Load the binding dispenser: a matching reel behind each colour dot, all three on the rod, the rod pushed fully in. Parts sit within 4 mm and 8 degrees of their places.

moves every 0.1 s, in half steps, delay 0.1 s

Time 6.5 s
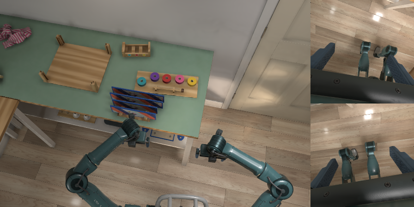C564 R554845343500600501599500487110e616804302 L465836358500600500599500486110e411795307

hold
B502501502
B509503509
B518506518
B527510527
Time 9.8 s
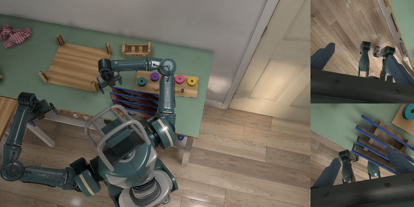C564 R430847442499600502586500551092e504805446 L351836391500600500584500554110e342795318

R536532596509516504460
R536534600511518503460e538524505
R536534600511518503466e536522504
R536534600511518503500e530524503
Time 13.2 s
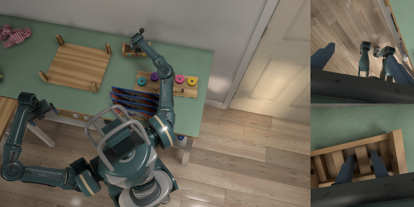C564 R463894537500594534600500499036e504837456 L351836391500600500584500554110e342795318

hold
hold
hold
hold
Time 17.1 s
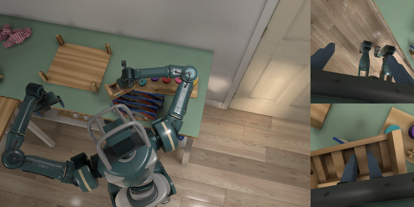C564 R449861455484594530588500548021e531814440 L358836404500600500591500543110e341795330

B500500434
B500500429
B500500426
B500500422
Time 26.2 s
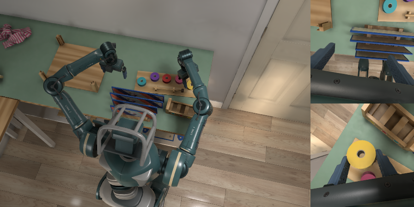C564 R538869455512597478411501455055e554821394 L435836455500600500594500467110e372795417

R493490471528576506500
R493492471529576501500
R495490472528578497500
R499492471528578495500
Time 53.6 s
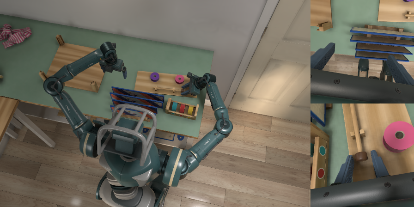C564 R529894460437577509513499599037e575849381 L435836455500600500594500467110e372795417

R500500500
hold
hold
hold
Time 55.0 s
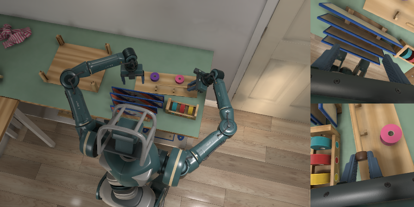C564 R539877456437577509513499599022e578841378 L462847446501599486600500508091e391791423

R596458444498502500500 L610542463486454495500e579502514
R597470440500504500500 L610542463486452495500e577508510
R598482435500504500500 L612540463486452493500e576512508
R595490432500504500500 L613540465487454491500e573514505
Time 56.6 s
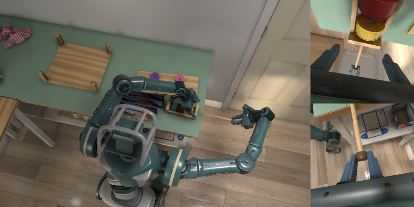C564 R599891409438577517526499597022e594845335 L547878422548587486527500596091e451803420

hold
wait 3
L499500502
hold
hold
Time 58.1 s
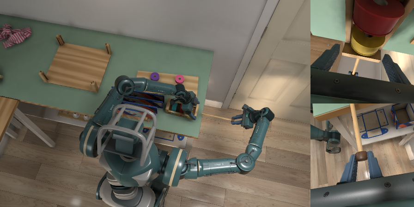C564 R599891409438577517526499597022e594845335 L547888423548587487526500596091e452810423

L500512502e499510506
L500504500e500502500
hold
hold
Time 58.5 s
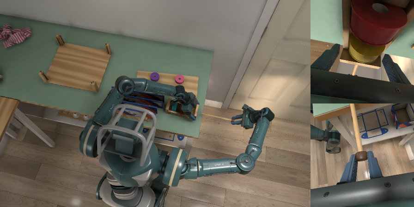C564 R599891409438577517526499597022e594845335 L547891423548587486526500596091e452813425

L500500500500502500460
L500500500500502500460
L500500500500500500460
L500500500500498498460
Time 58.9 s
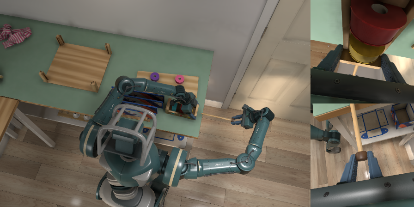C564 R599891409438577517526499597022e594845335 L547891423548587486527500596077e452813425

L500500500500500500490
L500500500500500500490
L500500500500500500490
hold
hold
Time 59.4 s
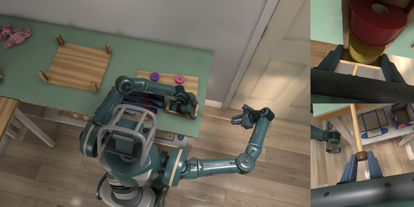C564 R599891409438577517526499597022e594845335 L547891423549586486527500596077e452813425

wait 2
R496498501498502500500
R491498504
R485500506500500498500
R479500507500500498500
R477498508
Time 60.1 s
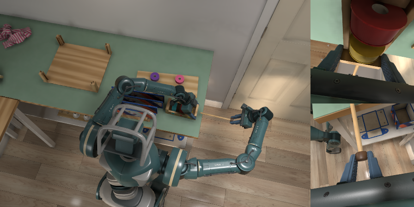C564 R596891410439577516526500596022e594845334 L547891423549586486527500596077e452813425

R477498508
R477500506
R473502507
R464500511
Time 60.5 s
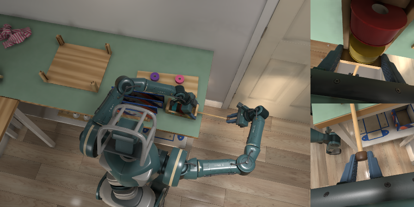C564 R592890411439578517527500596022e594845333 L547891423549586486527500596077e452813425

R450500516
R443500518
R440500516
R440500516e501496504
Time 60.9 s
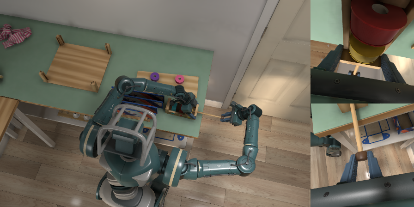C564 R583890413439578517527500596022e594845332 L547891423548586486527500596077e452813425

R439500519e501490506
R439500519e498498509
R438500517e500502510
R438500517
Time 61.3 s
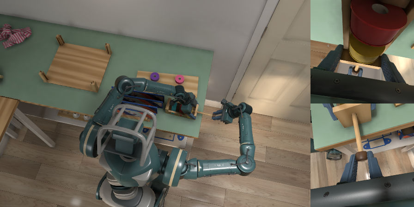C564 R571890417440578517527500596022e594844333 L547891423548586486527500596077e452813426

R438500517
R442500516
R446500515
R456498513
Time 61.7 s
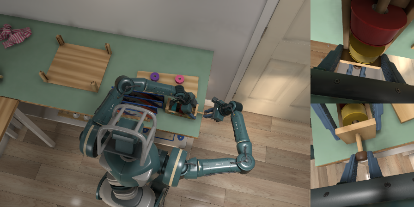C564 R559891420440578517527500596022e594844335 L547891423548586486527500596077e452813425

R467498508
R473498507
R477500506
R483500504
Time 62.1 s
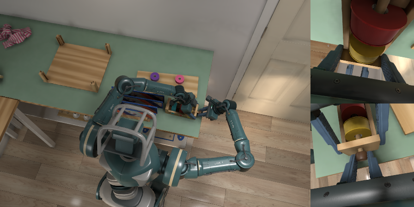C564 R552891422440578517527500596022e594845338 L547891423548586486527500596077e452813425

R488500503
hold
hold
hold
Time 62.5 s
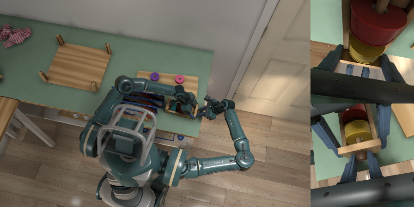C564 R550891422440578517527500596022e594845338 L547891423548587486527500596077e452813426

R490500502500500502517 L506500499500498500516
hold
hold
R498500500
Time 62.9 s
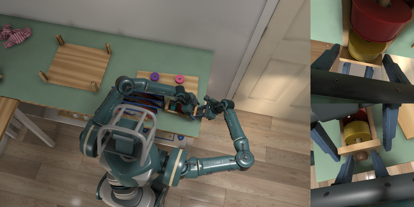C564 R549891423439578517527500596039e594845339 L548891423548586487527500596093e452813425

hold
R502496500 L496494501
R508490498 L492488502
R519476495 L484472504
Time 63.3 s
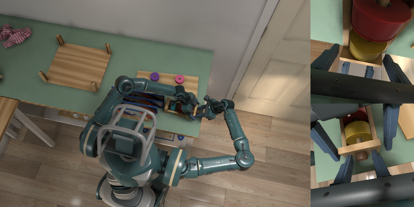C564 R550889422439577517527500596039e594844338 L547890423548587487526500596093e451812425

R529460491 L479454505
R535440490 L473434509
R535424492 L473420507
R533420492 L475416506
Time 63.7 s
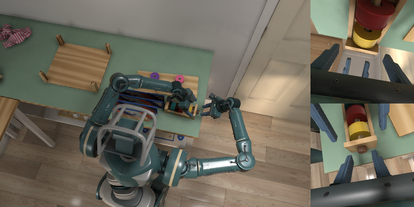C564 R556879421439577517527500596039e594843336 L542879424548586487526500596093e446806426

R527426491 L479422505e469462491
R517444496 L486442503e480474493
R510464498 L492462502e487486497
R504484499 L497484503e493494498
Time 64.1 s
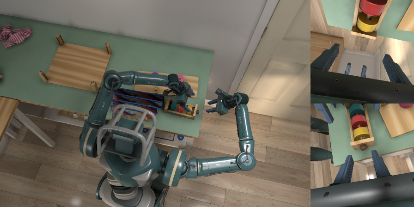C564 R561865419439577517527500596039e594839336 L538864425548587487526500596093e439798424

Le500498498
L500500500
hold
hold
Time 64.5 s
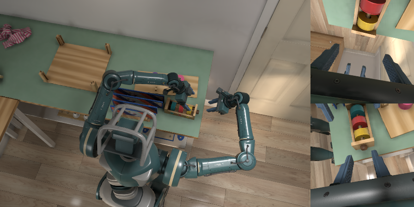C564 R561864419439577517527500596039e594838336 L538862425548587487526500596093e438798424

hold
hold
hold
hold
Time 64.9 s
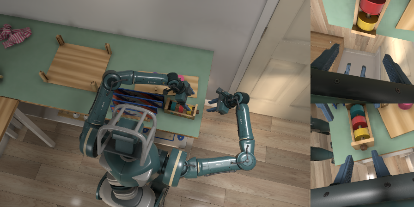C564 R561864419439577517527500596039e594838336 L538862425548587487526500596093e438798424

hold
hold
hold
hold
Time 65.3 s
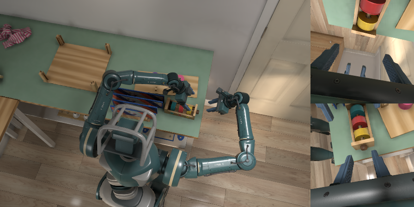C564 R561864419439577517527500596039e594838336 L538862425548587487526500596093e438798424

done
